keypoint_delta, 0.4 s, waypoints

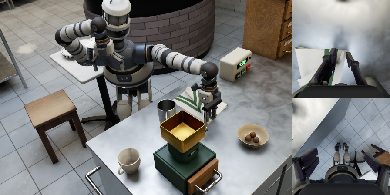R -264 673 1154, 0 100 0, -99 0 11, 120. L 177 830 934, 0 100 -2, -65 -2 -76, 29. Camera 861, -7 60 80, 99 12 0

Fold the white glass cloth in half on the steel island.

R500500500 L490501489496497488497502487
